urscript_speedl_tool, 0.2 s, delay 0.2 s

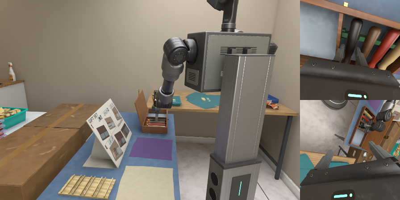R 395 182 1651, -38 89 -25, -74 -45 -50, 110. L 60 579 1474, -5 100 1, -9 0 -100, 33. Base. Camera 622, 0 27 96, 100 -1 0

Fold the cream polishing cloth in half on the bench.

speedl(in_tool([0.000, 0.000, 0.000, 0.00, 0.00, 0.00]), a=5) # right
rq_move(0) # right
speedl(in_tool([-0.002, 0.010, -0.109, 0.00, -0.06, 0.04]), a=5) # left
rq_move(177) # left
set_base([0.000, 0.000, 0.00])
